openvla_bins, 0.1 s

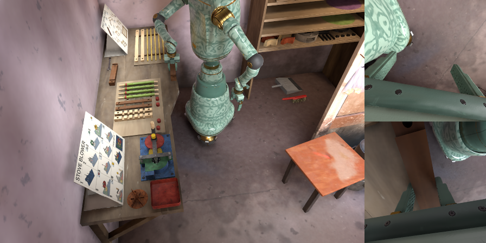R -72 -398 2013, 4 68 73, 100 -7 2, 40. L 397 -132 1991, -3 67 74, 31 71 -63, 110. Base. Camera 2020, -4 -68 -73

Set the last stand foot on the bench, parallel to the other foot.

128 129 128 128 128 128 1 128 128 128 128 128 128 255 128 128 128
